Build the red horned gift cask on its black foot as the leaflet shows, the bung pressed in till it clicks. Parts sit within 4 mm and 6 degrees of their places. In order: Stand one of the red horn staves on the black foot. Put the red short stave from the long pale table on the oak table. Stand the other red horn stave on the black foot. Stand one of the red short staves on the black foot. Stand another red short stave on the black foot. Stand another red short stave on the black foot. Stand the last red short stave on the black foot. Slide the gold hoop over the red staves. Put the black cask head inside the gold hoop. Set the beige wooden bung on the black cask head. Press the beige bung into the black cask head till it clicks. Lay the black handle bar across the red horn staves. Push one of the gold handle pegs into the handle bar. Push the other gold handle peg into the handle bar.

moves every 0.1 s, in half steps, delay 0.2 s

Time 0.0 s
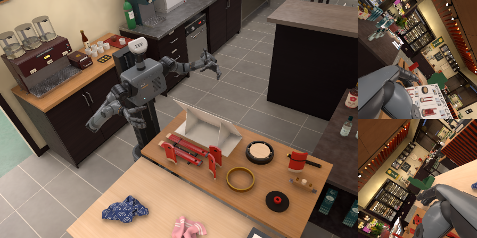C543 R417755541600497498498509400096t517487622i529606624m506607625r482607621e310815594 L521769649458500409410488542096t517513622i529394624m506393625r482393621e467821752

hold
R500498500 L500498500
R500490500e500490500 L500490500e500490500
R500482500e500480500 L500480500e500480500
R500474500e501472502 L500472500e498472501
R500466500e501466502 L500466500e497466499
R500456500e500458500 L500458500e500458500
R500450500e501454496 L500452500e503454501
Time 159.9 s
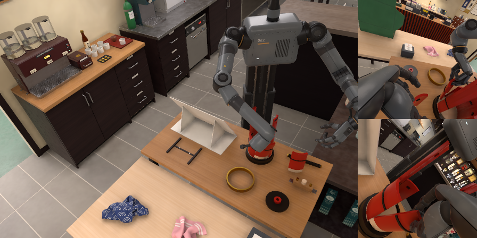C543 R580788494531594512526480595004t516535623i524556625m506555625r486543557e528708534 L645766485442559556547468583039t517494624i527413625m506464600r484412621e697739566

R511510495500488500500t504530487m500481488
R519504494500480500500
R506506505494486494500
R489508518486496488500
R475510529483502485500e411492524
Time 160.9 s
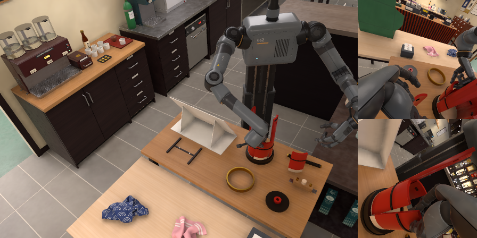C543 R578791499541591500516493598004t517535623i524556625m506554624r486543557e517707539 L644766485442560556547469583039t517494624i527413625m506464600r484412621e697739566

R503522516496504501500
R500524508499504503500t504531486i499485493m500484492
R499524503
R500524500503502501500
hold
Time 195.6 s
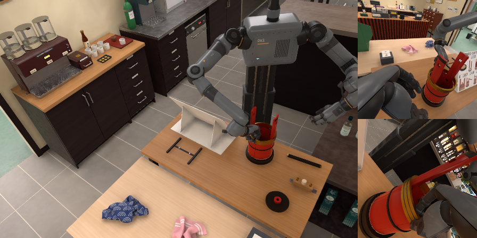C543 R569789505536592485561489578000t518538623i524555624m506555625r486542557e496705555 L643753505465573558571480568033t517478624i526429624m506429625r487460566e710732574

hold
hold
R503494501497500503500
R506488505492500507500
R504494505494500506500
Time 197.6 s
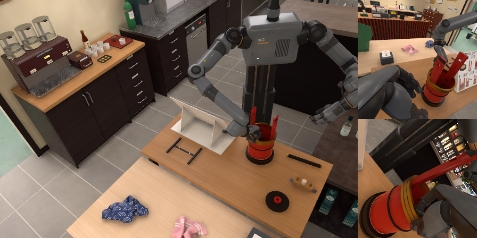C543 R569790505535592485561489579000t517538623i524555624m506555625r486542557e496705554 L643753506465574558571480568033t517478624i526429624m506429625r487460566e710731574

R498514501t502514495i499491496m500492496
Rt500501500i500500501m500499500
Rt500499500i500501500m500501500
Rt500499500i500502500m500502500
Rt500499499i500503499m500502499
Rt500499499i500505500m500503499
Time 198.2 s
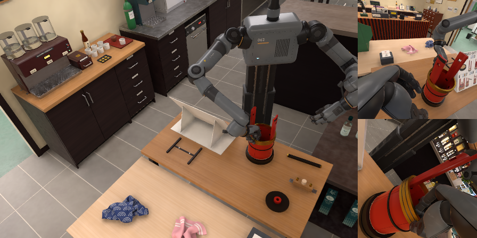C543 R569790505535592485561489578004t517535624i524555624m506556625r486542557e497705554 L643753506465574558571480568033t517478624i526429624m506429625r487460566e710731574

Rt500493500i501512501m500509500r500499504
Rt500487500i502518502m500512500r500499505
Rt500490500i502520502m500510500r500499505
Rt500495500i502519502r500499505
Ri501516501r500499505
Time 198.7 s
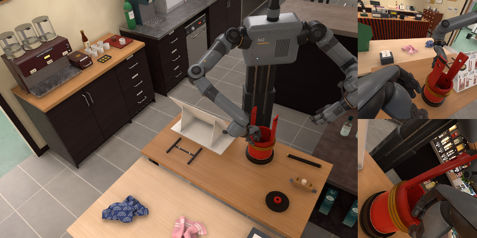C543 R569790504535592485561489578018t517528623i525560622m506565625r487541560e497706554 L643753505465574558571480568033t517478624i526429624m506429625r487460566e710731574

R499508504t500501500i501507501
Ri499495500
Ri499491500
hold
hold
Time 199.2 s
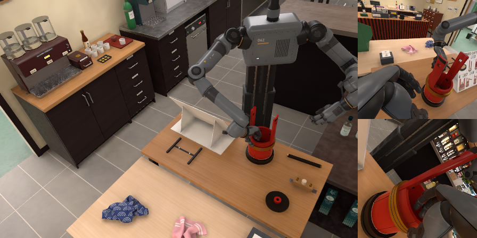C543 R569791505535593485561489578033t517524623i526575625m506570624r487540566e497706554 L643753505465574558571480568033t517478624i526429624m506429625r487460566e710731574

R497494499
R492484496
R487474492
R486470490
R484466490
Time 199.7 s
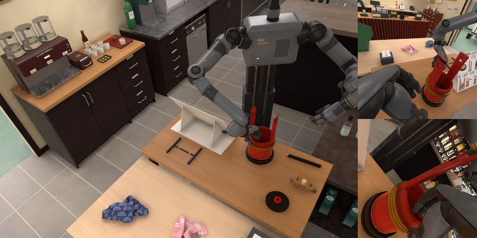C543 R568789504535593485561490578030t517524623i526570624m506570624r487540566e496705554 L643753505465574558571480568033t517478624i526429624m506429625r487460566e710731574

R484462488e490474501
R486468490
hold
hold
R500500500
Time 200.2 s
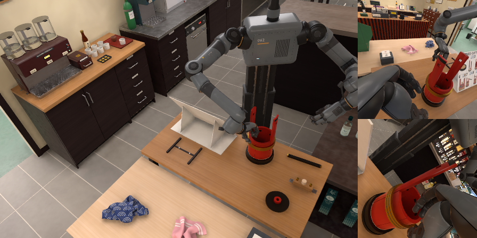C543 R564780501535593485561490578030t517524623i526570624m506570624r487540566e494700555 L643753505465574558571480568033t517478624i526429624m506429625r487460566e710732574

hold
R500482500500498500500
R503452501501496497500
R504426501501488497500
R505414503499480498500e498464492
R506404506497474499500e496458495
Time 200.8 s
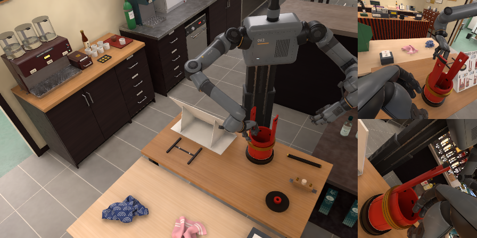C543 R564775501536592486560489579030t517524623i526570624m506570624r487540566e493698555 L643753505465574558571480568033t517478624i526429624m506429625r487460566e710731574

R511394513492468502500e498456494
R522398524485464511500e500452494
R536414541479462521500e503450491
R550444553474462529500e513460481
R561482561471466534500e525476471
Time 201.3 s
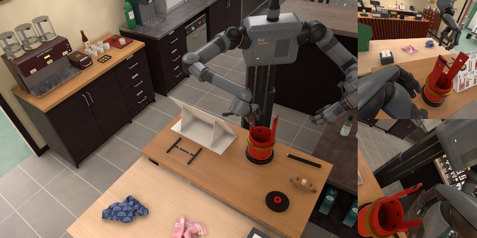C543 R567749505536593489537497593030t517524623i526570624m506570624r487540566e492686554 L643753505465573558571480568033t517478624i526429624m506429625r487460566e710731574

R567518565472470538500e543490455
R570542564473472540500
R572562561473472542500
R569576560473472542500
R566586557475470539500
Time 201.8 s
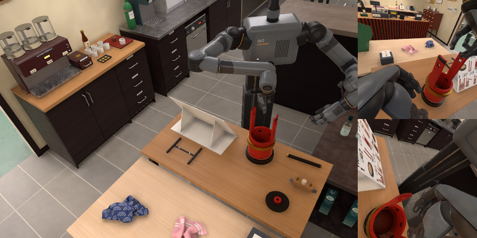C543 R583747521509595471502529596030t517524623i526570624m506570624r487540566e501681544 L643753505465574558571480568033t517478624i526429624m506429625r487460566e710732574

R563592554475470539500
R557594547475470539500
R549594541477468539500
R539586532478466536500
R527576521479466534500
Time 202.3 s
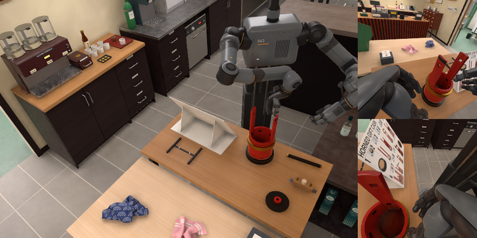C543 R599770535483584448461543581030t517524623i526570624m506570624r487540566e538692527 L643753505465574558571480568033t517478624i526429624m506429625r487460566e710732574

R513564508484470528500
R499552498488474521500
R496534493492482513500
R496514495
R497504499500498500500
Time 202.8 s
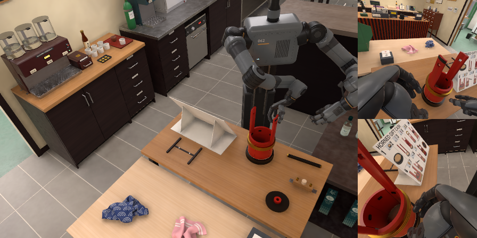C543 R606789538479566428428539557030t517524623i526570624m506570624r487540566e568704532 L643753505465574558571480568033t517478624i526429624m506429625r487460566e710732574

hold
R501500502500500500500
hold
R496504495
R491512486
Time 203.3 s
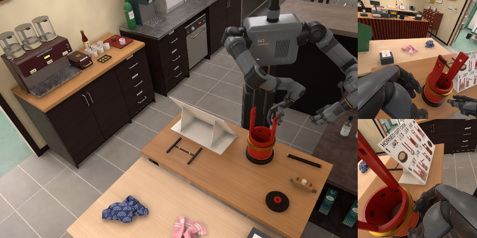C543 R605791537480564426425538554030t517524623i526570624m506570624r487540566e569704533 L643753505465574558571480568033t517478624i526429624m506429625r487460566e710732574

R486516481
R485518479
R488520483
R493520492
R497516497
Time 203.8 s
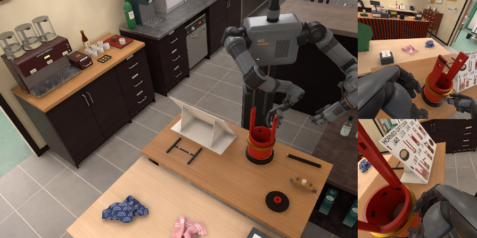C543 R603795534480564426425538554030t517524623i526570624m506570624r487540566e568705532 L643753505465574558571480568033t517478624i526429624m506429625r487460566e710732574

hold
hold
Ri500502501
hold
R503496503i500503501
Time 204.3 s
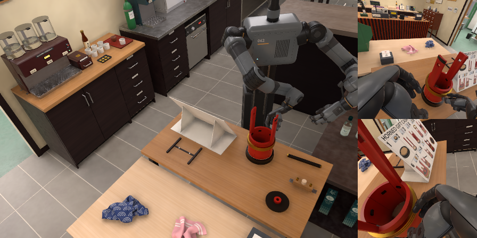C543 R602798533479564426425538554029t517524623i525568624m506570624r487540566e568706533 L643753505465574558571480568033t517478624i526429624m506429625r487460566e710732574

R510484512
R521472519
R527466521i500499500
R539462517i500499500e509508510
R555458508e507528517
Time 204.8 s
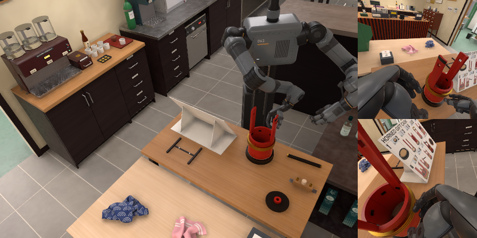C543 R604794535480564426425538554030t517524623i526571625m506570624r487540566e569705533 L643753505465574558571480568033t517478624i526429624m506429625r487460566e710732574

R563456501e513538521
R566456496e522534523
R565458494e536514520
R560460496
R544470499
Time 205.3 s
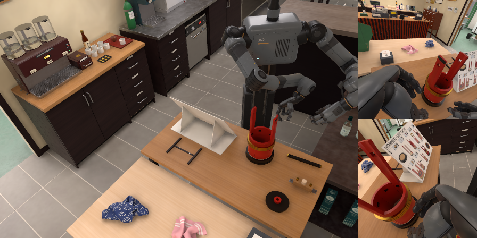C543 R619783537480565427425538554030t517524623i526570625m506570624r487540566e572712537 L643753505465574558571480568033t517478624i526429624m506429625r487460566e710731574

R519486500
hold
hold
hold
hold
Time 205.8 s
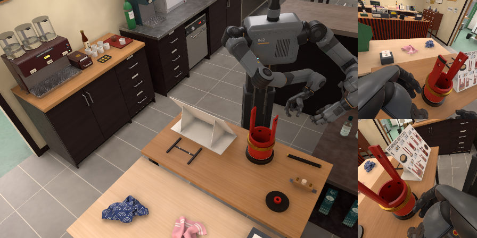C543 R629776536480564426425538554030t517524623i526570625m506570624r487540566e579711539 L643753505465574558571480568033t517478624i526429624m506429625r487460566e710731574

R499496498497514490500t500494500i501506500m500506500
R497490497494528481500t500488500i501511500m500512500
R490480495492534475500t500488500i501511500m500511500e470480478
R483470493492536473500e466454467
R477458488493540471500e456440461
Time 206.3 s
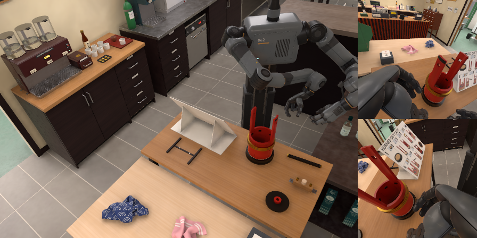C543 R628776536477564427434545561040t517519623i526575625m506576624r487540566e576711538 L643753505465574558571480568033t517478624i526429624m506429625r487460566e710731574

R474448485492542469500e446430460
R471440482494544468500e436420463
R468436479497544470500e425440473
R466434471497544470500
R463438463497546470500
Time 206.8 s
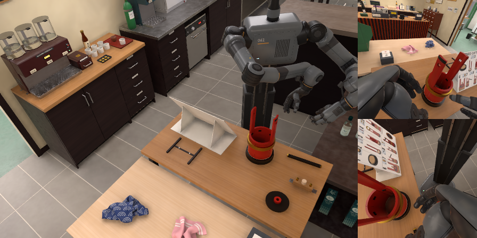C543 R623765533469566432471562573055t516511623i527582625m506582624r487540566e563694528 L643753505465573558571480568033t517478624i526429624m506429625r487460566e710731574

R461442456497546470500 L498500501499500498500
R461448449497546471500
R463456442498546473500
R465462435498546473500
R467472429498548473500e433512521
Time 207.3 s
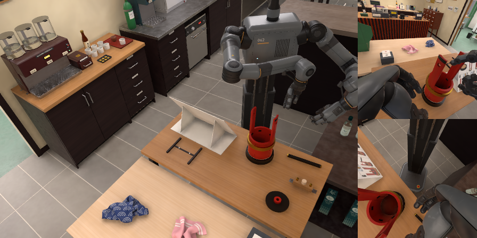C543 R612748524464575444523565572055t516511623i527582625m506582624r487540566e537688527 L643753505466574558571480568033t517478624i526429624m506429625r487460566e710731574

R467482422500548473500e442520522
R465494415499548475500
R467502410499548475500
R473512406499548475500
R474524403499548477500
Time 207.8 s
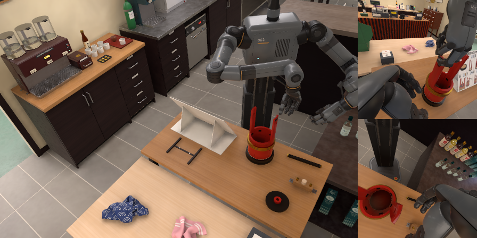C543 R602740503463585462571552547055t516511623i527582625m506582624r487540566e520690533 L643753505466574558571480568033t517478624i526429624m506429625r487460566e710731575

R476534403497548478500
R478542402497548478500
R482550401498548480500
R483556405496548480500
R486558414497546482500
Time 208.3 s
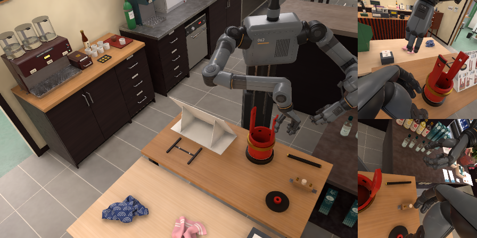C543 R595747476469593478594533507055t516511623i527582625m506582624r487540566e516697536 L643753505466574558571480568033t517478624i526429624m506429625r487460566e710731574

R491556425495542485500e526526496
R495552437495538485500e524522497
R494544447494532487500
R497526470496518493500
R502510493
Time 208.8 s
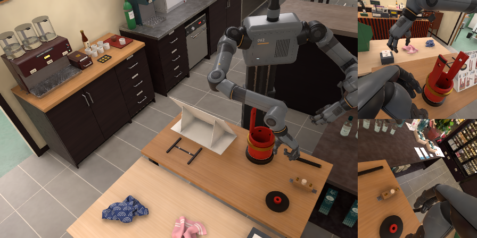C543 R591762454478597489592517465055t516511623i527582625m506582624r487540566e523705535 L643753505466574558571480568033t517478624i526429624m506429625r487460566e710731574

hold
hold
hold
hold
R500504500 L500504500
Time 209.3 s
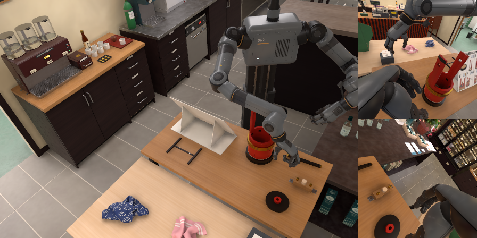C543 R591766450480597489590513458055t516511623i527582625m506582624r487540566e525707535 L643753505466574558571480568033t517478624i526429624m506429625r487460566e710731574

R500512500e500512500 L500512500e501514502
R500526500e500528500 L500524500e500528500
R500538500e500540500 L500536500e500538500
R500546500e501544502 L499548498e499542503
R500550500e503544501 L500552500e499542503
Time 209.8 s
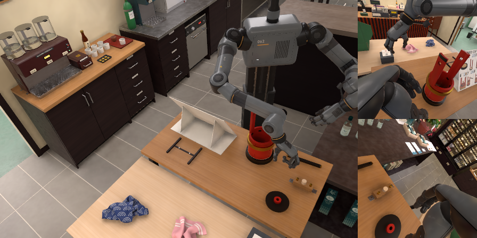C543 R591769450480597489590513458055t516511623i527582625m506582624r487540566e525710535 L643756505466574558571480568033t517478624i526429624m506429625r487460566e710734574

R500544500e502540499 L500544500e501540502
R501538502e500540500 L500538500e501540502
R501536502e500538500 L500538500e501540502
R500538500e500538500 L499538503e501540502
R499540498e500540500 L498540501e501540502
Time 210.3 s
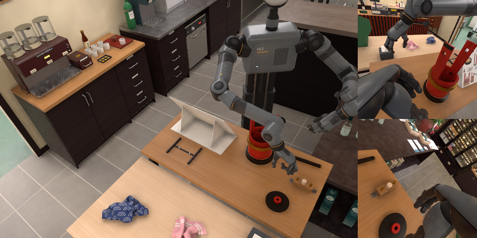C543 R591781450480597489590513458055t516511623i527582625m506582624r487540566e525722535 L643768505466574558571480568033t517478624i526429624m506429625r487460566e710746575

R500538500e500540500 L500538500e500540500
R500538500e500540500 L502538499e500540500
R500538500e500540500 L500538500e500540500
R501538502e500538500 L500538500e500540500
R501536502e500538500 L500536500e500538500
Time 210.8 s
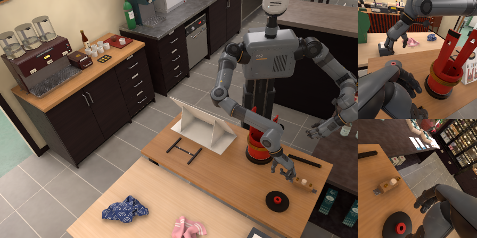C543 R591793450480597489590513458055t516511623i527582625m506582624r487540566e525733535 L643780505466574558571480568033t517478624i526429624m506429625r487460566e710757575

R500532500e497536499 L500532500e502536499
R500520500e497528499 L498520501e504530499
hold
hold
L501500502
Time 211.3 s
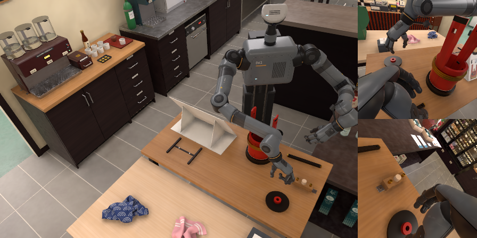C543 R591802450480597489590513458055t516511623i527582625m506582624r487540566e525743535 L643789505466574558571480568033t517478624i526429624m506429625r487460566e710767574

hold
hold
R489520485503514495500 L494474506503498503500
R478536469503528489500 L485448513504496507500
R484546463498534488500 L479434519504498507500
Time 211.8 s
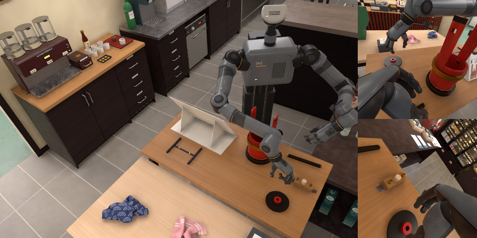C543 R591801450480597489590513458055t516511623i527582625m506582624r487540566e525743535 L643789505466574558571480568033t517478624i526429624m506429625r487460566e710767574

R496548459495536489500 L472428525506500506500
R504544465493534490500 L470426524506500506500
R504534474491532492500 L472426519505502509500
R503520484494520495500 L476430510507506510500
L477442501507510508500
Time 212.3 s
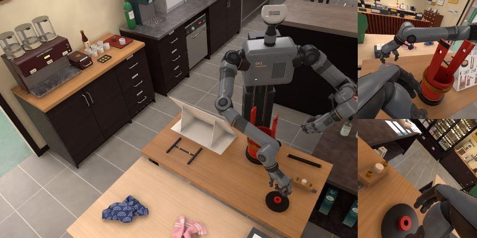C543 R588813440488599493574504433055t516511623i527582625m506582624r487540566e531749535 L636771511460569561571481568033t517478624i526429624m506429625r487460566e711765573

L487466498504506505500
L496490499
R501500502
L501500502501500502500
hold
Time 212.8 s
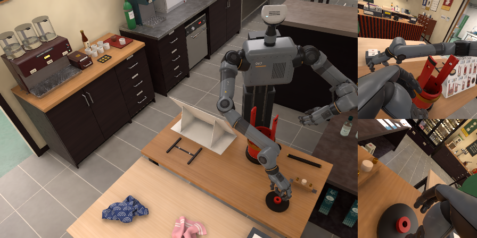C543 R588816438490599491568501426055t516511623i527582625m506582624r487540566e533751536 L632758512459564565575482564033t517478624i526429624m506429625r487460566e710763566

R499504498
R501528496498500501500
R504550492
R503554495
R501544496 L502500499
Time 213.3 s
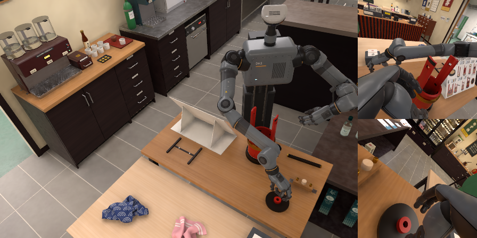C543 R589818438489599491568500426055t516511623i527582625m506582624r487540566e535752536 L632758512459564565575483564033t517478624i526429624m506429625r487460566e709763567

R499534498
R497524499
R497514499
R496510501
hold
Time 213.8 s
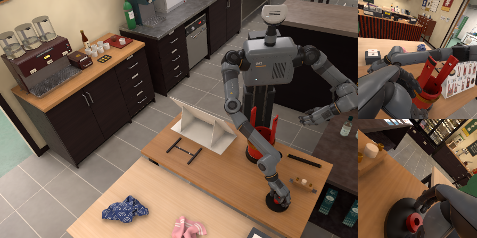C543 R589829436490599490568500426054t516511623i527581625m506582624r487540566e543754536 L632758512459564565575483564033t517478624i526429624m506429625r487460566e709763566

Ri500501500
R496508501501500502500t500504500i500498500m500497500
R496508501t500506500i500495500m500495500
Rm500495500
Rt500504500m500495500
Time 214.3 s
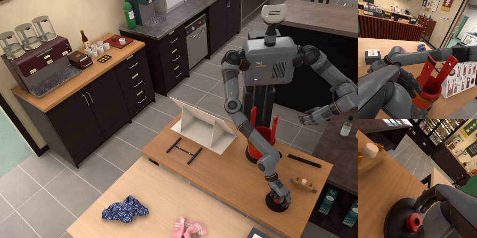C543 R589829436490599489568499427054t517512623i527581624m506582624r487540566e543755536 L632758512459564565575483564033t517478624i526429624m506429625r487460566e709763567

Rt500504500i500495500m500495500
Rm500495500
Rt500503500m500495500
R492508502t500503500m500495500
Rt500503500i500495500m500495500
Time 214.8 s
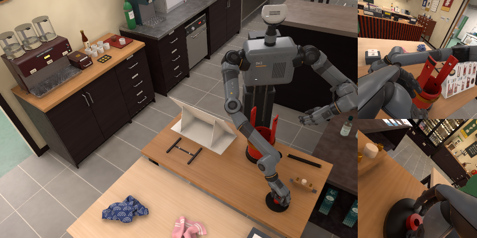C543 R589829436490599489568499427041t517519623i527580625m506573624r487540566e543755536 L632758512459564565575483564033t517478624i526429624m506429625r487460566e709763567

Rt500503500m500495500
Rt500499500i500499500m500495500
R496508501t501507499i500496500m500497499r500500499
Rt501518496i499491499m500493497r500500497
Rt502526493i499487498m500489495
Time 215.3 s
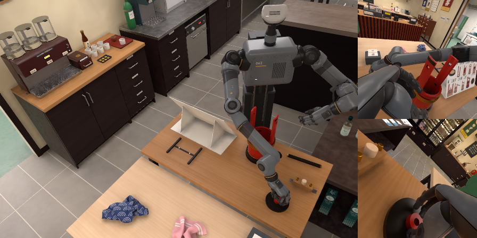C543 R589829436490599489568499427036t517520623i526579625m506567625r487540566e543755536 L632758512459564565575483564033t517478624i526429624m506429625r487460566e709763567

Rr500500497
R498508501t502525493i499491499m500485495r500500497
Ri500496500m500482494r500500497
Rr500500497
Rr500500497
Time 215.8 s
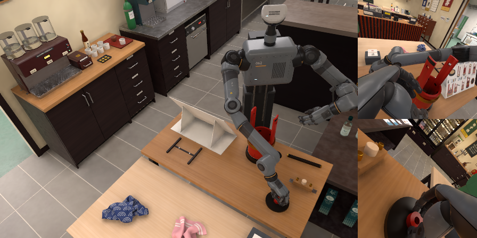C543 R589829436490599489568499427027t517525623i526569624m506568625r487540562e543755536 L632758512459564565575483564033t517478624i526429624m506429625r487460566e709763566

R498504501
R498488501t502525492r500501498
R498468501
R497446503501496502500e460478494
R495434510501488504500t500523493m500481492r500501499
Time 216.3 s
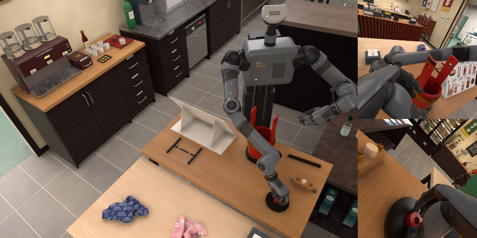C543 R589827436489599490568500427027t518526623i526569624m506569625r487541558e542754536 L632758512459564565575483564033t517478624i526429624m506429625r487460566e709763566

R488422516502476508500
R484414524506466513500
R480408531507460515500
R477402539507456517500
R472402544510456518500
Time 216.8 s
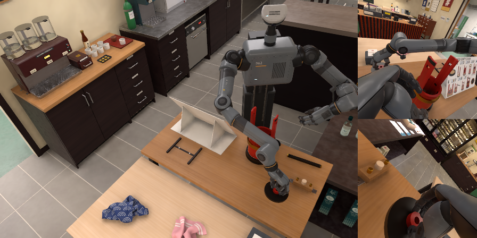C543 R586807441484598489581507442026t518526623i526569624m506569626r487542557e530746535 L632758512459564565575483564033t517478624i526429624m506429625r487460566e709763567

R472404551510456518500
R473406555511456515500e465444501
R474408558512458517500
R475410562512460517500
R477412566514460517500
